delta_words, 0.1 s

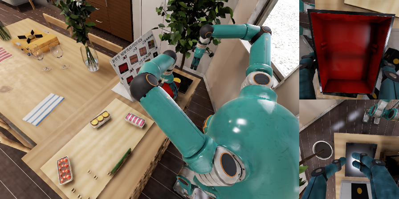R 324 633 773, 1 100 -1, -44 0 -90, 13, tips 0 -16 145, 12 15 147, -12 15 147. L 110 667 584, 0 100 0, -90 -1 43, 126, tips 0 81 141, 12 -82 141, -12 -82 141. Base. Camera 777, 4 79 61, 100 -4 0

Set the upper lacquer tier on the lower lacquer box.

R right 0 close 1t500500500i500500500m500500500 L down 3 near 1 tipnear 1 tipright 1t500478508i500519507m500517506 B500500500
